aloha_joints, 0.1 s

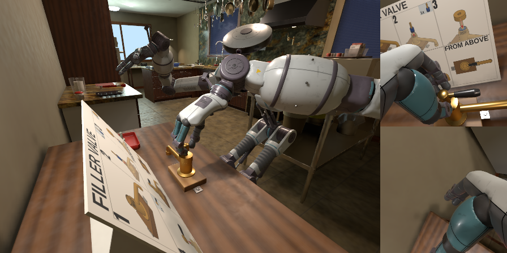R joints 105 53 -29 123 58 -95 139, 752 -230 333, 62 69 -36, 54 -72 -44, 119, tips 21 -14 152, 30 130 154, 6 130 155. L joints 142 77 -93 127 65 -74 77, 689 341 120, 14 -17 -97, -93 -35 -7, 23, tips 20 -37 153, 33 -81 155, 8 -80 154. Torso joints 272. Camera 886 757 375, -41 -82 -39, -89 45 -1
[2.481, 1.351, -1.615, 2.213, 1.127, -1.294, 1.341, 0.19, 0.020, -0.037, 0.153, 0.033, -0.081, 0.155, 0.008, -0.080, 0.154, 1.840, 0.919, -0.507, 2.149, 1.012, -1.660, 2.427, 1.00, 0.021, -0.014, 0.152, 0.030, 0.130, 0.154, 0.006, 0.130, 0.155, 0.272]

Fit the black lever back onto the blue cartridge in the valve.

[2.483, 1.349, -1.614, 2.210, 1.133, -1.298, 1.326, 0.20, 0.020, -0.037, 0.153, 0.033, -0.080, 0.155, 0.008, -0.081, 0.154, 1.839, 0.919, -0.507, 2.149, 1.012, -1.660, 2.427, 1.00, 0.021, -0.014, 0.152, 0.030, 0.130, 0.154, 0.006, 0.130, 0.155, 0.272]
